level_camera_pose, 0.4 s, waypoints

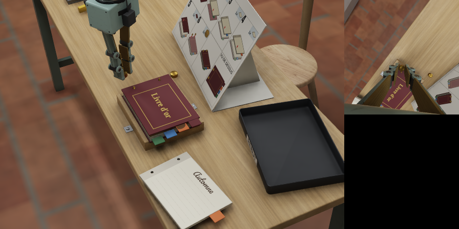R -192 1008 1279, 1 100 0, 58 0 81, 22. Camera 1130, -3 68 73, 100 5 0
R452752570501600500558500581022

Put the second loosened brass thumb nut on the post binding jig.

R441758576500600500591500542010
